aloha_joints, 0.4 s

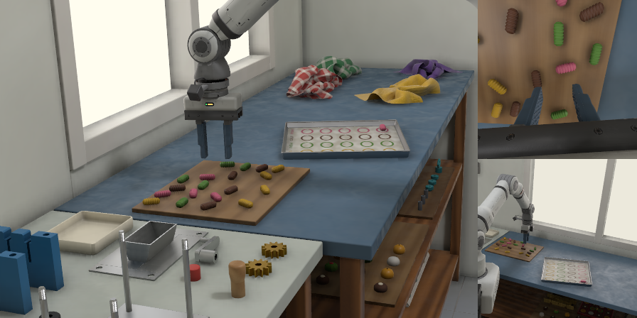R joints 22 57 74 0 49 -97, 671 -245 63, -1 0 -100, 97 -25 -1, 41. Torso joints 543. Base. Camera 609 1238 490, 1 -96 -29, -100 0 -5
[0.381, 0.993, 1.293, -0.004, 0.862, -1.693, 0.37, 0.543, 0.000, 0.000, 0.000]

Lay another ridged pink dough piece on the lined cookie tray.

[0.345, 1.034, 1.230, -0.003, 0.879, -1.766, 0.37, 0.543, 0.000, 0.000, 0.000]
